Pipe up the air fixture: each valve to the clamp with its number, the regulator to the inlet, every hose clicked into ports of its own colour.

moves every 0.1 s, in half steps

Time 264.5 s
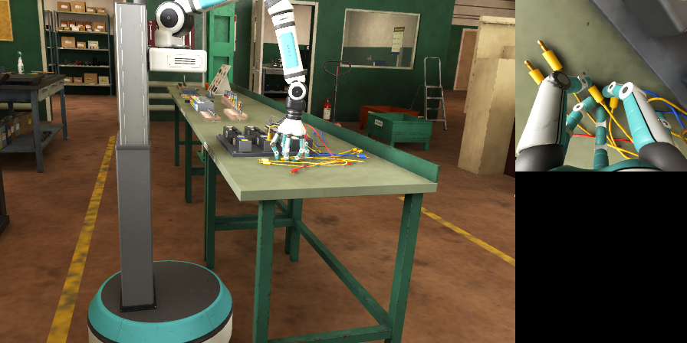C515 R535596654492600499600508505094t500463647i516495646m560583640r485520646l484495647e504439661

Rr500501501
Rt500499500i497501500r501500501l503501500
Rr501499501
Ri497501500r501499501l504501500
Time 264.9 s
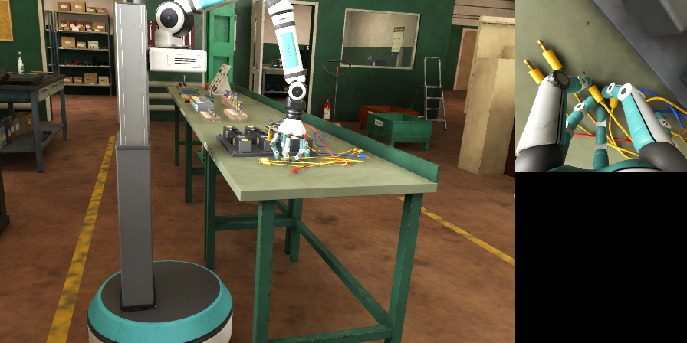C515 R535596654492600499600508505093t500463647i514496646m560583640r486519647l486495647e504439661

Rt500499499i496501499r501499500l505502498
Ri496501499l505502498
Rt500500499r499501500l506502497
Rt500501500i496501499r498502500
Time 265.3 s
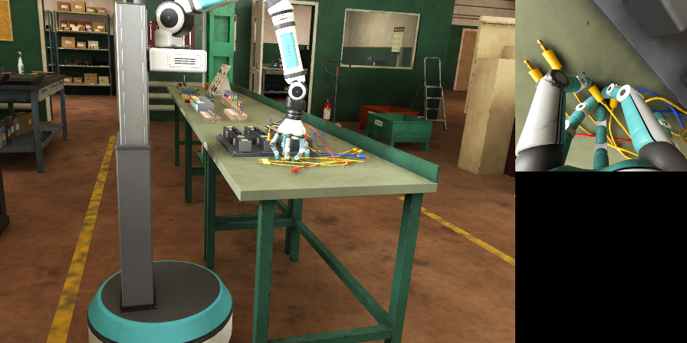C515 R535596654492600499600508505093t500463646i513496647m560583640r487519646l488497646e504439661

R498500500t500502501i495501498r497503500
Rt500502502
Rt500502502r497503501
hold
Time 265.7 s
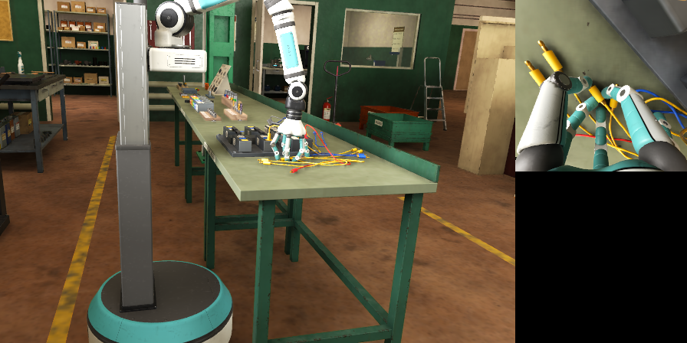C515 R535596654492600500600508505094t500464648i513497647m560583640r484521646l488497646e504439661

hold
hold
R498484500501500494500t500498497r503497500
R498466498501500490500t500497496r505496500
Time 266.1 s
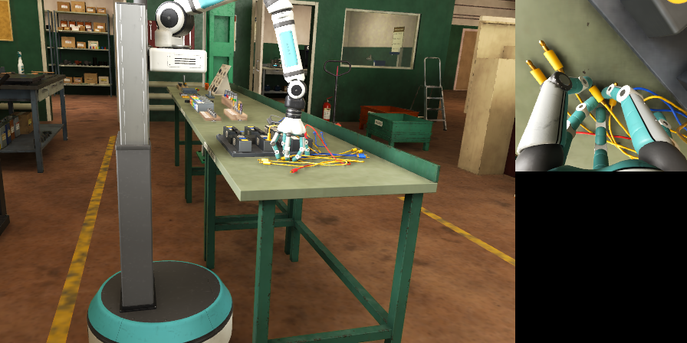C515 R535594654494600500600506505094t500464647i513497647m560583640r485521647l488497646e504437661

R496460498501500488500r503497500
R496466500501500490500t500500501r500499500
R498480500r498501500
hold
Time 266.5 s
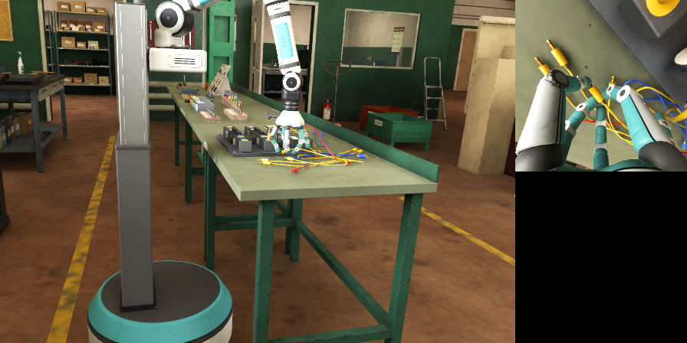C515 R535589654500600500600500505093t500463646i513497647m560583640r486519647l488497646e500431660

hold
hold
R498498500m496495504
Rm492489506
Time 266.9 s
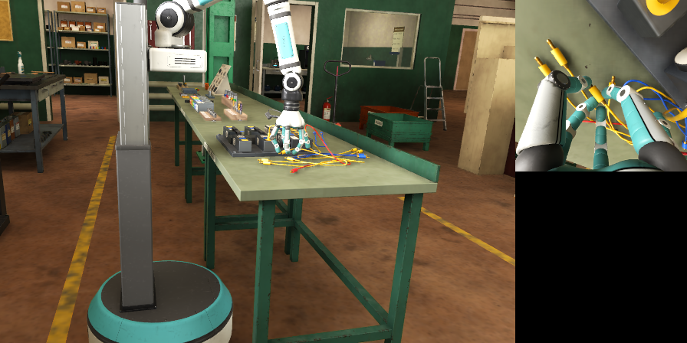C515 R535589654500600500600500505092t500463647i513497647m559581641r485519647l488497646e500431660

Rm488484509
Rm488484508
Rm488483506
Rm488483505
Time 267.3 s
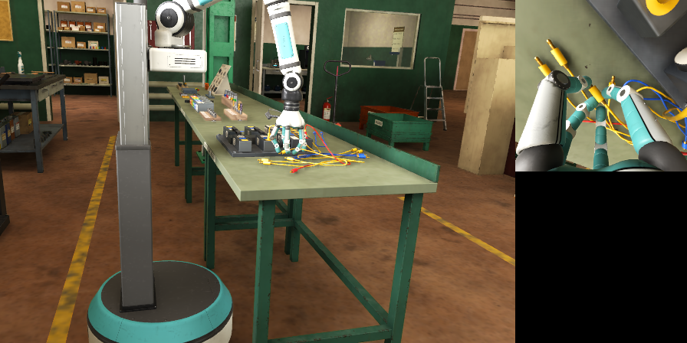C515 R535589654500600500600500505076t500463647i513497647m545562650r485519647l488497646e500431660

Rm488483503
Rm488483502
Rm488483501
Rm488483499
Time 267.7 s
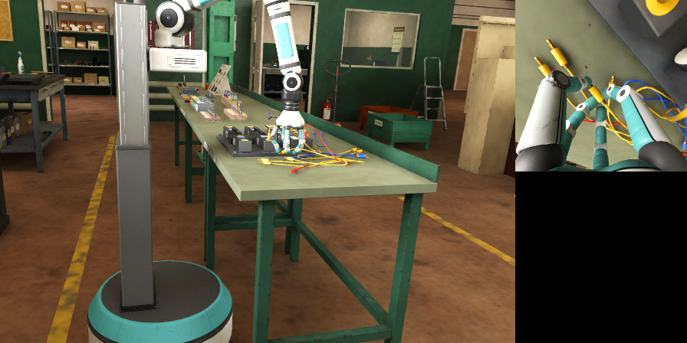C515 R535589654500600500600500505060t500463647i513497647m531543653r485519647l488497646e500431660

hold
hold
Rm492490497
Rm490486496
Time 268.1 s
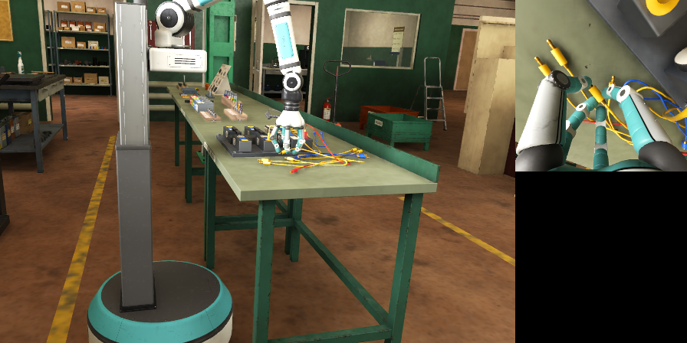C515 R535589654500600500600500505050t500463647i513497647m522530651r485519647l488497646e500431660

Rm491487496
Rm494492497
hold
hold
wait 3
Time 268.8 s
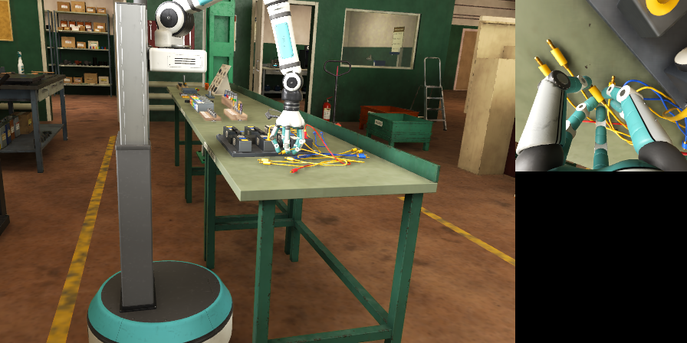C515 R535589654500600500600500505041t500463647i513497647m514520647r485519647l488497646e500431660

Rt500512503m495493500r505493500
Rt500511504
Rt500511503m495493500r505493500
Rt500512502m495493500r505493500
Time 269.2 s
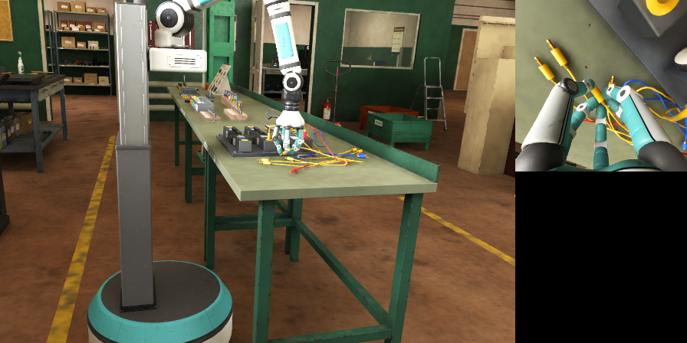C515 R535589654500600500600500505026t500471651i513497647m510514647r490514647l488498646e500431660

Rt500512500m495493499r505493499l505499498
Rt500514499m496494499r505494499
Rt500523492m495492498r504494498
hold
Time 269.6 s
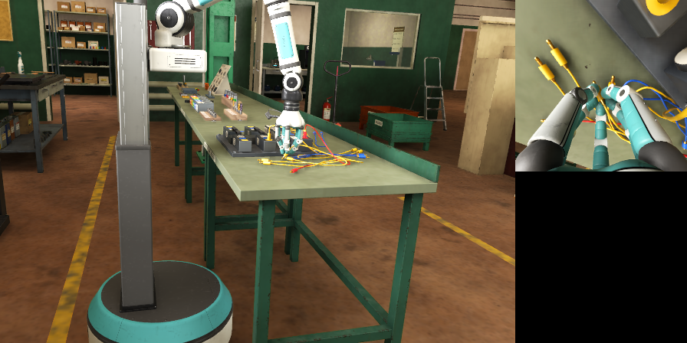C515 R535589654500600500600500505012t500485651i512496647m508511649r492510648l489496646e500431660

hold
Rt500496497m494492494r505493496
Rt500490500m494491494r508489494
Rt500490498r509487492
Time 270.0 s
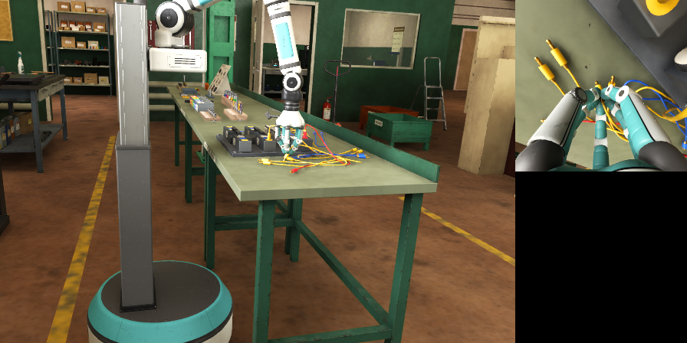C515 R535589654500600500600500505009t500486648i511495646m507509649r493509648l490495646e500431660

Rt500500497i497502498m495494495r510488491l503503498
Rt500506498i497504498m495495496r512488490
Rt500508499r512488489
Rt500506500r501500499
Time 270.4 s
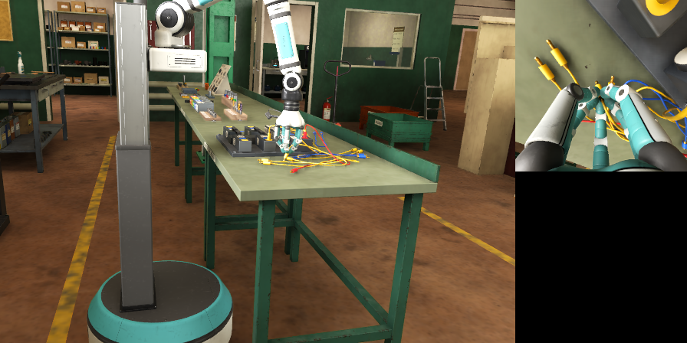C515 R535589654500600500600500505007t500485647i512494647m508508648r495507647l491495646e500431660

R498482500m494494496r501500499
R498456500r502499498
R498424502500506498500t500504498i497501498m495493495r504497497
R500396504500516500500t500507497i497502498m496493495r505495496l502500499
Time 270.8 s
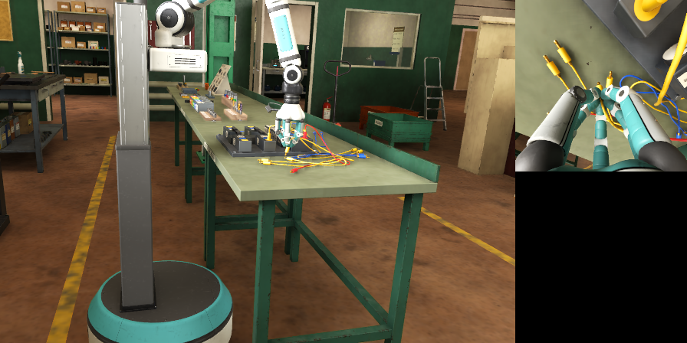C515 R535580654500600500600500504007t500487648i511496646m506508648r494508647l490497645e495423661

R506384521500532500500t500509496r507493495
R513388544500548500500t500511495r508492495
R522412569500560500500
R532442590500564502500t500500499r500499500
